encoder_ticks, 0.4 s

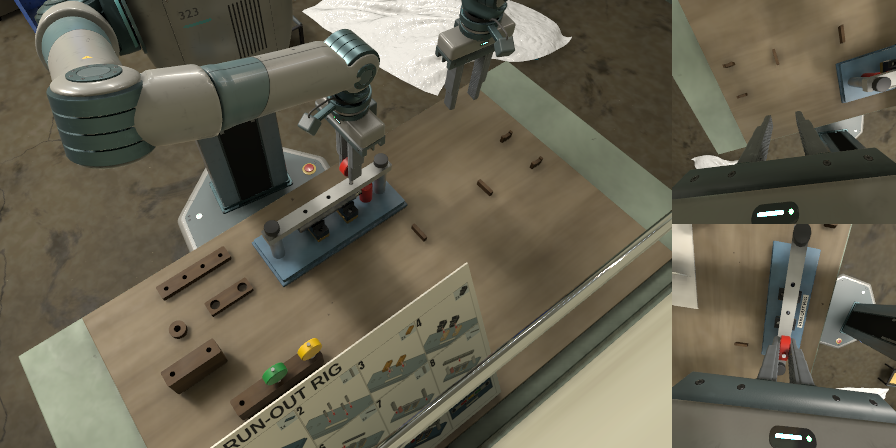R joints 114 2 -103 109 -70 72 1, 437 100 167, 0 0 -100, -99 -16 0, 15. L joints 87 74 -69 137 103 -103 -117, 393 370 176, 0 0 -100, 0 -100 0, 43. Torso joints 635. Base. Camera 959 -162 977, -46 20 -87, 45 89 -4
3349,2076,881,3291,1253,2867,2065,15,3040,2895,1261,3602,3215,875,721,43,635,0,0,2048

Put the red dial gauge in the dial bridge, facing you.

3347,2072,863,3296,1244,2849,2069,8,3039,2895,1261,3602,3214,875,721,43,635,0,0,2048
